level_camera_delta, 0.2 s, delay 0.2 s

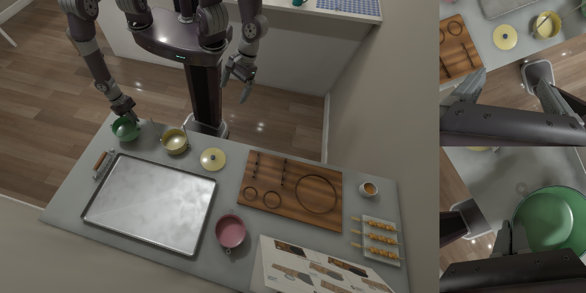R -432 824 598, 24 95 -18, -58 -1 -81, 8. L 43 568 540, -25 95 -20, -67 -2 74, 94. Base. Camera 890, -1 88 48, 100 1 0

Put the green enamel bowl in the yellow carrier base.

R538403489500502500492 L500500500500500500500
